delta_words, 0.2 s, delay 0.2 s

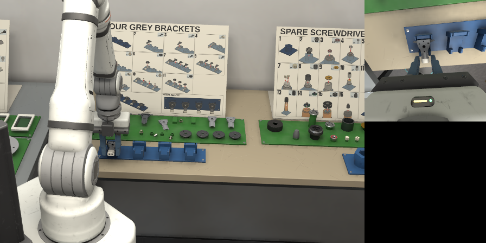R -184 991 1450, 0 100 1, 100 0 -3, 29. Base. Camera 1024, 1 52 85, 100 -2 0

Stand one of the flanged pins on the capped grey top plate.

R up 2 tipaway 0 open 1 B500500500
